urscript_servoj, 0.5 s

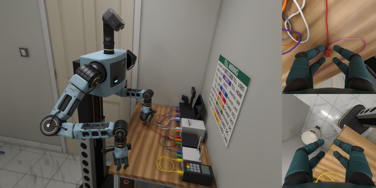R joints -26 41 2 128 37 -95 -110, 295 -315 98, 0 0 -100, -68 73 0, 22, tips 18 -19 131, 19 19 131, -19 19 131, -19 -19 131. L joints -33 -7 -5 129 -8 -97 62, 254 200 54, 0 0 -100, -46 -89 0, 19, tips 19 18 131, 19 -18 131, -19 -17 131, -19 18 131. Torso joints 871. Base. Camera 593 -903 798, -31 86 -41, 93 36 6
servoj([-0.4473, 0.7195, 0.0316, 2.2409, 0.6535, -1.6650, -1.9205]) # right
rq_move(204) # right
set_thumb([0.018, -0.019, 0.131]) # right
set_index([0.019, 0.019, 0.131]) # right
set_middle([-0.019, 0.019, 0.131]) # right
set_ring([-0.019, -0.019, 0.131]) # right
servoj([-0.5686, -0.1150, -0.0829, 2.2590, -0.1419, -1.6918, 1.0815]) # left
rq_move(211) # left
set_thumb([0.019, 0.018, 0.131]) # left
set_index([0.019, -0.018, 0.131]) # left
set_middle([-0.019, -0.017, 0.131]) # left
set_ring([-0.019, 0.018, 0.131]) # left
set_torso([0.871])
set_base([0.000, 0.000, 0.0000])

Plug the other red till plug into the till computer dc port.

rq_move(203) # right
set_thumb([0.018, -0.020, 0.131]) # right
set_index([0.019, 0.020, 0.131]) # right
set_ring([-0.019, -0.020, 0.131]) # right
servoj([-0.5573, -0.1150, -0.0636, 2.1600, -0.1313, -1.6037, 1.0881]) # left
rq_move(202) # left
set_thumb([0.019, 0.020, 0.131]) # left
set_index([0.019, -0.020, 0.131]) # left
set_middle([-0.019, -0.019, 0.131]) # left
set_ring([-0.019, 0.020, 0.131]) # left
set_base([0.000, 0.000, -0.0001])
